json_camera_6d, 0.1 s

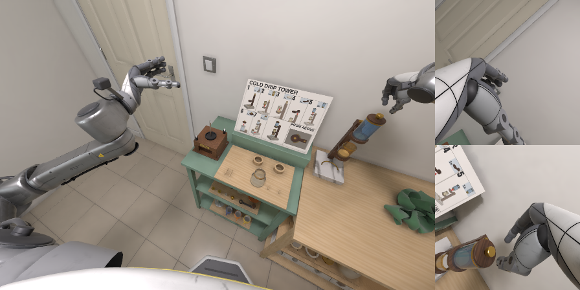R 608 -139 552, 34 62 71, 13 -78 61, 16, tips 15 28 134, 16 74 136, 7 46 79, -11 43 71. L -150 -222 472, 86 -38 33, 50 73 -46, 104, tips 9 10 133, 25 -112 135, 7 -113 135, -11 -113 131. Base. Camera 749, 0 -66 -75
{"right": {"position": [0.608, -0.139, 0.552], "rotation": [-0.932, 0.115, 0.343, 0.130, -0.778, 0.615], "gripper": 0.016, "thumb": [0.015, 0.028, 0.134], "index": [0.016, 0.074, 0.136], "middle": [0.007, 0.046, 0.079], "ring": [-0.011, 0.043, 0.071]}, "left": {"position": [-0.150, -0.222, 0.472], "rotation": [0.063, -0.565, -0.823, 0.498, 0.732, -0.464], "gripper": 0.104, "thumb": [0.009, 0.010, 0.133], "index": [0.025, -0.112, 0.135], "middle": [0.007, -0.113, 0.135], "ring": [-0.011, -0.113, 0.131]}, "base": [0.000, 0.000, 0.000]}

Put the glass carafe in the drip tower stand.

{"right": {"position": [0.609, -0.142, 0.549], "rotation": [-0.932, 0.115, 0.343, 0.130, -0.779, 0.614], "gripper": 0.016, "thumb": [0.014, 0.028, 0.134], "index": [0.016, 0.074, 0.136], "middle": [0.006, 0.047, 0.080], "ring": [-0.011, 0.044, 0.071]}, "left": {"position": [-0.150, -0.222, 0.472], "rotation": [0.063, -0.564, -0.823, 0.498, 0.732, -0.464], "gripper": 0.104, "thumb": [0.009, 0.010, 0.133], "index": [0.025, -0.112, 0.135], "middle": [0.007, -0.113, 0.135], "ring": [-0.011, -0.113, 0.131]}, "base": [0.000, 0.000, 0.000]}
